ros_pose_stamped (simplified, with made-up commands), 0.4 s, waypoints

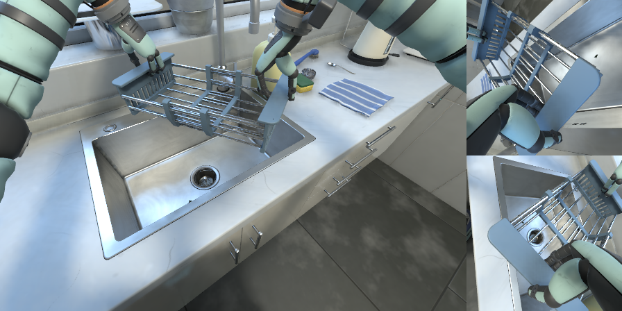R 569 -96 197, -14 -43 -89, 35 82 -46, 19, tips 13 23 104, 17 54 105, 3 56 104. L 698 214 196, 46 30 -84, 20 88 43, 19, tips 13 -21 105, 18 -52 106, 3 -54 105. Base. Head 0 32. Camera 240 0 400, 66 0 -76, 0 -100 0
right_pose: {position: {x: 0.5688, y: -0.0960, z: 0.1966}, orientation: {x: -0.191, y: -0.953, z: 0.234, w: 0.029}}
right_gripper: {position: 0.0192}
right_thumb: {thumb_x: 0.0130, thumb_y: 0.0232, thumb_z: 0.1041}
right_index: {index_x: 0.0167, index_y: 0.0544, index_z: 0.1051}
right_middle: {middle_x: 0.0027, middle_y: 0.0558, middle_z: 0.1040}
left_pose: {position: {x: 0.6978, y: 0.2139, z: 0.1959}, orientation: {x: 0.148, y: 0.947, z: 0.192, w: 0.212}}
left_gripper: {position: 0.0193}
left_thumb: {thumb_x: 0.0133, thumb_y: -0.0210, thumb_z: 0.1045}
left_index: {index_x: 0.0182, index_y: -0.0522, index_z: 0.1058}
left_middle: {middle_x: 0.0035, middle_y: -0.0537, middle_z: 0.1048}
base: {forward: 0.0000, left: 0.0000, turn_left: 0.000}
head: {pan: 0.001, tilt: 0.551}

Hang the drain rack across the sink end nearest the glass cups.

right_pose: {position: {x: 0.5376, y: -0.0454, z: 0.1951}, orientation: {x: -0.227, y: -0.945, z: 0.232, w: 0.037}}
right_gripper: {position: 0.0042}
right_thumb: {thumb_x: 0.0171, thumb_y: 0.0561, thumb_z: 0.0891}
right_index: {index_x: 0.0167, index_y: 0.0304, index_z: 0.0948}
right_middle: {middle_x: 0.0027, middle_y: 0.0485, middle_z: 0.1020}
left_pose: {position: {x: 0.6917, y: 0.2532, z: 0.1935}, orientation: {x: 0.184, y: 0.940, z: 0.185, w: 0.220}}
left_gripper: {position: 0.0044}
left_thumb: {thumb_x: 0.0182, thumb_y: -0.0561, thumb_z: 0.0885}
left_index: {index_x: 0.0162, index_y: -0.0277, index_z: 0.0944}
left_middle: {middle_x: 0.0035, middle_y: -0.0438, middle_z: 0.1009}
head: {pan: 0.003, tilt: 0.552}
